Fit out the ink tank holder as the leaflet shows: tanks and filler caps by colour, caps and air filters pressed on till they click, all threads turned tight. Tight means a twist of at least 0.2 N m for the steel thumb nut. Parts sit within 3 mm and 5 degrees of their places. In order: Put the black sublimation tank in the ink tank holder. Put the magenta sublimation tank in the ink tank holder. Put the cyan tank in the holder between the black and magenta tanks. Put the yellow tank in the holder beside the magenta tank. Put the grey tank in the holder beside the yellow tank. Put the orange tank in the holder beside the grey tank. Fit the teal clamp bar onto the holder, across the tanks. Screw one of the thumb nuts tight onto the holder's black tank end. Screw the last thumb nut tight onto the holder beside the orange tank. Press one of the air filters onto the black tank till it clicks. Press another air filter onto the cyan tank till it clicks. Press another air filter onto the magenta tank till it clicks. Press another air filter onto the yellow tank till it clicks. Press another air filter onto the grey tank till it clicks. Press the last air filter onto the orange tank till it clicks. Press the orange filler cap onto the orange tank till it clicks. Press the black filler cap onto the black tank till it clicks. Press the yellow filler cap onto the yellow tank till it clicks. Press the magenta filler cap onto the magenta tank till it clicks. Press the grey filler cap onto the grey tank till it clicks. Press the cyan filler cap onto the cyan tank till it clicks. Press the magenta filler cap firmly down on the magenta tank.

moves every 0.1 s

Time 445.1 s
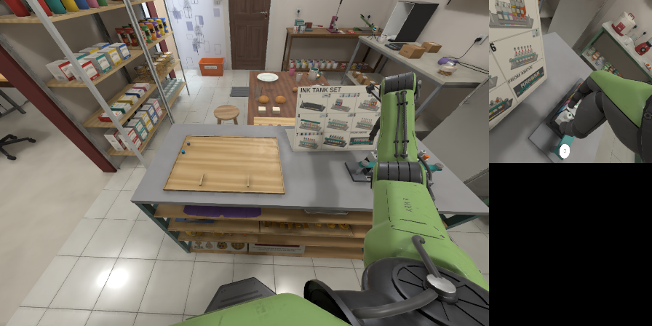C549 R629604374489599494597512520018t516524624i515570626m506544571r490541565e592581305

R442503522497486507500m500500502r500499502
R442505521498486506500m500500502
R443505520498486506500m500500502
R445505519498487506500m500499501
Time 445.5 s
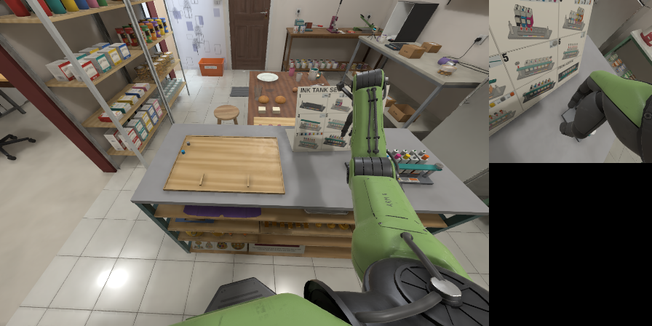C549 R604606383482598488590521539018t515524624i515570626m506544573r490540566e581584311

R451505517499488505500
R460504514500490504500
R477501509
hold
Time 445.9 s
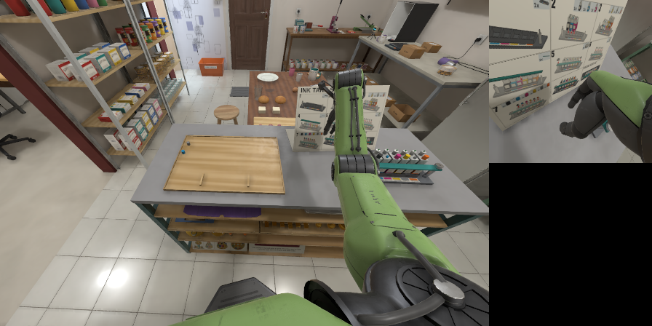C549 R591607387479597485584525548018t515524624i515570626m506543574r490540566e573585315

hold
R500500500500500500500
hold
B500500501
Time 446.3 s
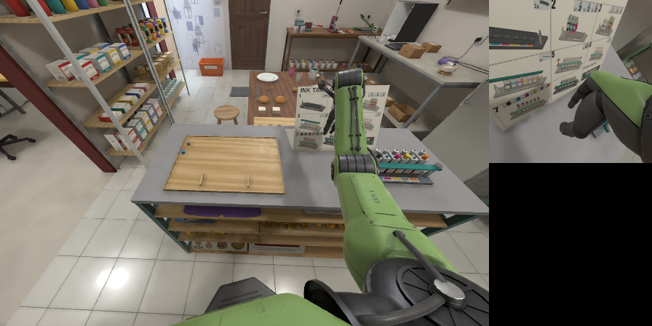C549 R591607387479597485584526548018t515524624i515570626m506543574r490540566e572585315

R500500500 B500500507
B500500518
B500500532
R498500501 B500500544
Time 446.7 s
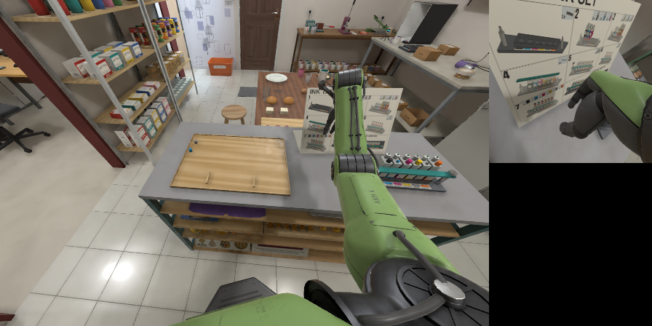C549 R591607387479597485584526548018t515524624i515570626m506543574r490540566e573585314

R497500501 B500500555
B500500564
B500500571
R499500500 B500500576
